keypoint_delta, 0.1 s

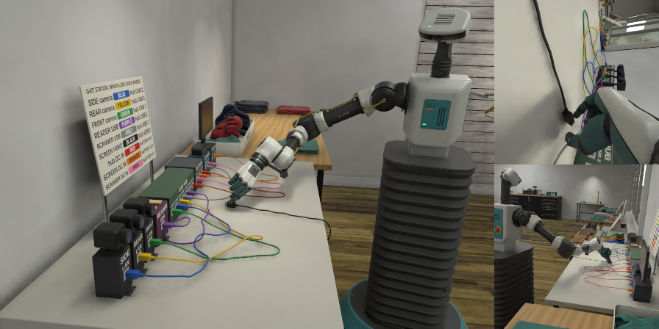R -38 493 1251, -66 75 5, -7 0 -100, 16, tips 15 25 125, 15 68 125, 6 44 74, -10 40 66, -21 39 59. Base. Camera 1325, 1 28 96, 100 -2 0

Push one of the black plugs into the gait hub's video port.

R497492489501500506501500497t500499500i500500500m500500500r500500500l501500499 B500500500
